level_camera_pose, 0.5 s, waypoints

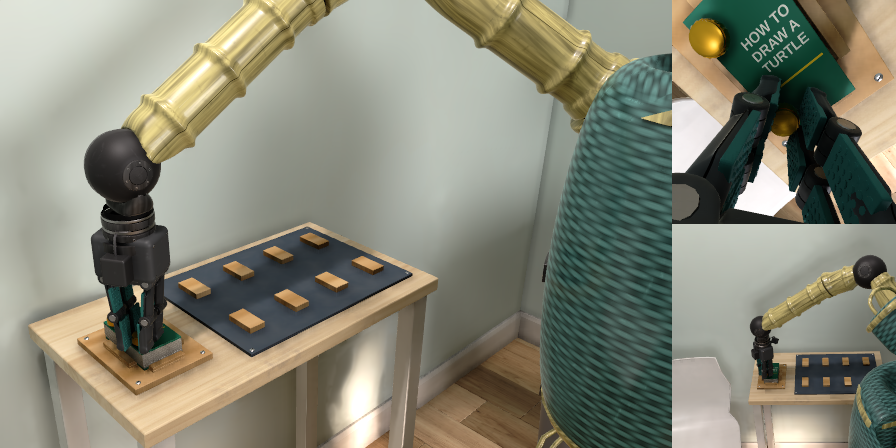R -246 497 762, 0 100 1, 98 0 -20, 17. Camera 551, 1 40 92, 100 -3 0
R439624441500600501598500480017

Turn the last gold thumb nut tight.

R438624441499600500600501498033
